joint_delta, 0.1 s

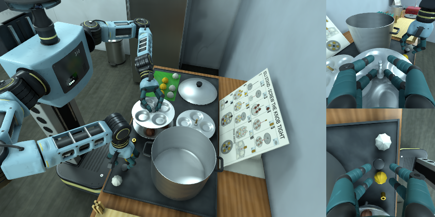R joints 109 60 -116 116 -85 78 54, 426 -237 865, 0 0 -100, -100 0 0, 38, tips 19 -27 131, 19 27 131, -19 27 131, -19 -27 131. L joints 80 53 -89 126 -124 29 -61, 475 -12 957, 45 -76 -47, -86 -51 0, 27, tips 19 22 131, 19 -21 131, -19 -15 132, -19 15 132. Torso joints 618. Base. Camera 630 -539 1556, -14 66 -74, 96 27 5

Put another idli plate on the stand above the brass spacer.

R500500500500500500500501t500500500i500500500m500501500r500500500 L460495494489450484509501t500500500i500500500m500516494r500484494 B500500500
